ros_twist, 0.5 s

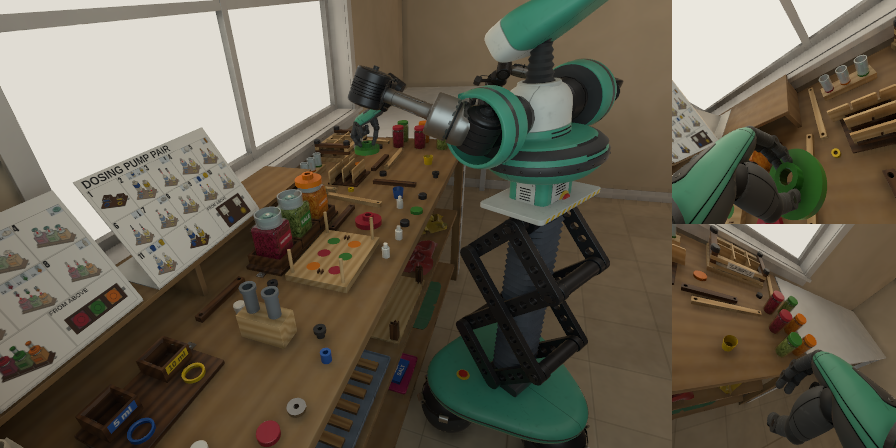R 461 -327 208, -1 -1 -100, 98 -18 0, 32, tips 16 23 125, 23 70 126, 6 70 126, -10 40 66, -22 39 60. L 546 172 220, -1 0 -100, -63 -77 0, 30, tips 15 -23 124, 24 -68 125, 6 -68 125, -10 -42 56, -22 -42 51. Base. Camera -582 1006 670, 75 -45 -48, -55 -83 -10

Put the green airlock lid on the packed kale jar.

right_twist: {linear: {x: 0.000, y: 0.000, z: 0.000}, angular: {x: 0.00, y: 0.00, z: 0.00}}
right_gripper: {position: 0.032}
right_thumb: {thumb_x: 0.000, thumb_y: 0.000, thumb_z: 0.000}
right_index: {index_x: 0.000, index_y: 0.000, index_z: 0.000}
right_middle: {middle_x: 0.000, middle_y: 0.000, middle_z: 0.000}
right_ring: {ring_x: 0.000, ring_y: 0.000, ring_z: 0.000}
right_little: {little_x: 0.000, little_y: 0.000, little_z: 0.000}
left_twist: {linear: {x: 0.000, y: 0.000, z: 0.000}, angular: {x: 0.00, y: 0.00, z: 0.00}}
left_gripper: {position: 0.015}
left_thumb: {thumb_x: 0.000, thumb_y: 0.000, thumb_z: 0.000}
left_index: {index_x: 0.000, index_y: 0.000, index_z: 0.000}
left_middle: {middle_x: 0.000, middle_y: 0.000, middle_z: 0.000}
left_ring: {ring_x: 0.000, ring_y: 0.000, ring_z: 0.000}
left_little: {little_x: 0.000, little_y: 0.000, little_z: 0.000}
cmd_vel: {linear: {x: -0.121, y: 0.178}, angular: {z: -0.134}}
